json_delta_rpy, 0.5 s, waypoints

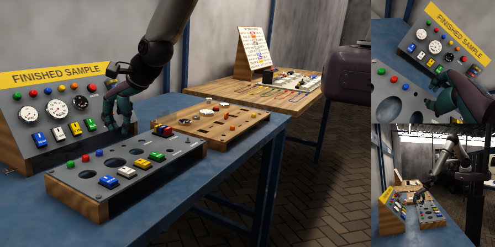R 597 200 69, 0 0 -100, 100 -1 0, 25, tips 15 27 125, 24 67 126, 6 67 126, -10 40 66, -21 39 60. Base. Camera 58 682 335, 53 -78 -33, -82 -58 4

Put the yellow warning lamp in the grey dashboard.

{"arm": {"position": {"x": -62.3, "y": -210.5, "z": 4.0}, "rotation": {"roll": 0.1, "pitch": -0.1, "yaw": 0.3}, "thumb": {"thumb_x": 0.2, "thumb_y": 0.6, "thumb_z": -0.4}, "index": {"index_x": -0.1, "index_y": -0.2, "index_z": 0.0}, "middle": {"middle_x": 0.0, "middle_y": -0.1, "middle_z": 0.0}, "ring": {"ring_x": 0.0, "ring_y": 0.1, "ring_z": 0.2}, "little": {"little_x": 0.3, "little_y": 0.0, "little_z": 0.0}}}
